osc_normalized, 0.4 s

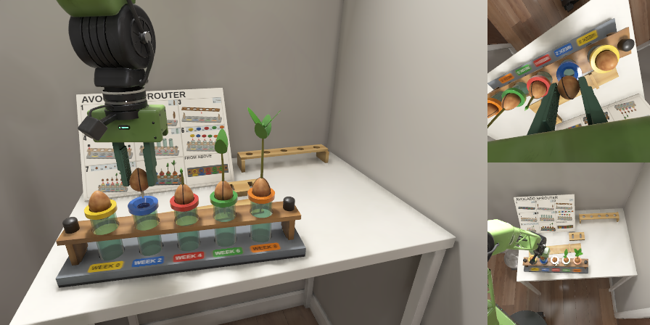R 586 98 165, 0 0 -100, -42 91 0, 34. Base. Camera 261 -266 402, 83 40 -40, 43 -90 -1

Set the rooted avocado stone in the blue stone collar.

[-0.005, 0.001, -0.140, 0.008, -0.011, 0.000, 0.55, 0.000, 0.000, 0.000]
